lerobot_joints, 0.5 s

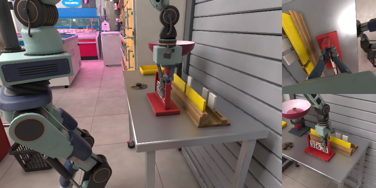R joints 38 40 1 108 -1 32 -102, 405 -283 822, 0 0 -100, -91 41 0, 7. Torso joints 350. Base. Camera -26 -778 1076, 50 78 -37, 84 -54 -1
{"j1.pos": 37.7, "j2.pos": 39.6, "j3.pos": 0.9, "j4.pos": 108.3, "j5.pos": -1.3, "j6.pos": 32.4, "j7.pos": -101.7, "grip.pos": 5, "t1.pos": 349.8, "forward.pos": 0.0, "left.pos": 0.0, "turn_left.pos": 0.0}

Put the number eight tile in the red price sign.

{"j1.pos": 37.7, "j2.pos": 39.6, "j3.pos": 1.0, "j4.pos": 108.3, "j5.pos": -1.3, "j6.pos": 32.4, "j7.pos": -101.7, "grip.pos": 22, "t1.pos": 349.7, "forward.pos": -0.1, "left.pos": 0.1, "turn_left.pos": 0.0}
